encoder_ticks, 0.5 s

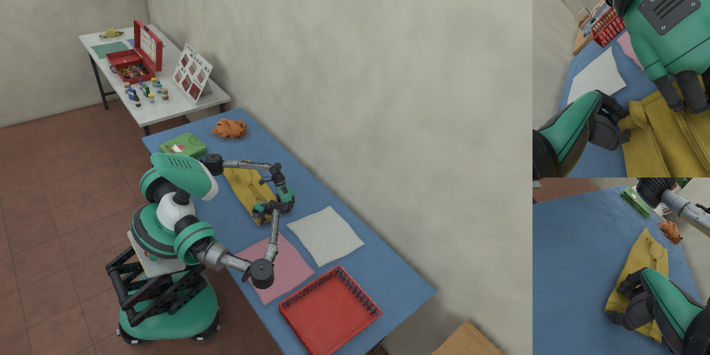R joints 125 66 -93 116 121 -66 -42, 488 -140 18, -1 0 -100, 3 100 0, 36, tips 15 22 124, 21 72 126, 4 72 125, -13 71 122, -28 73 109. L joints 114 1 -77 53 104 -71 -39, 634 -139 18, 0 0 -100, -4 100 0, 23, tips 15 -29 124, 21 -66 125, 4 -67 125, -13 -64 122, -28 -65 109. Torso joints 55. Base. Camera -182 -1004 1395, 44 56 -70, 82 -56 7
3475,2799,995,3369,3427,1293,1572,36,15,22,124,21,72,126,4,72,125,-13,71,122,-28,73,109,3343,2060,1176,2647,3230,1240,1605,23,15,-29,124,21,-66,125,4,-67,125,-13,-64,122,-28,-65,109,55,0,0,2048

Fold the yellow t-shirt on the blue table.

3472,2782,994,3368,3418,1299,1587,17,15,30,124,21,60,126,4,63,125,-13,61,122,-28,63,109,3337,2079,1176,2668,3227,1238,1606,0,19,-65,108,20,-43,118,4,-53,121,-13,-60,122,-28,-61,109,54,0,0,2048
